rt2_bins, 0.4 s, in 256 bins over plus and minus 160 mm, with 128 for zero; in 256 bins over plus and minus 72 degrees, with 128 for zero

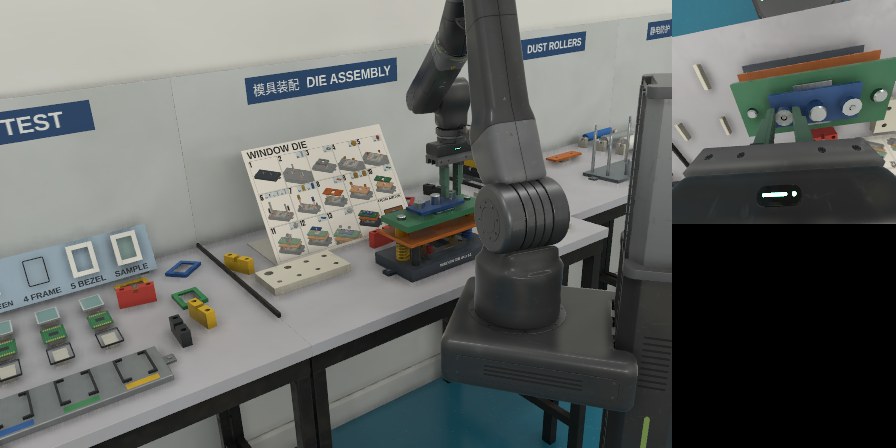R 253 -361 160, 0 0 -100, 64 77 0, 23. Base. Camera -31 966 600, 38 -86 -35, -92 -38 -7

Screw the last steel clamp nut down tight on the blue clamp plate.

0 128 128 128 128 128 139 176 128 128 128
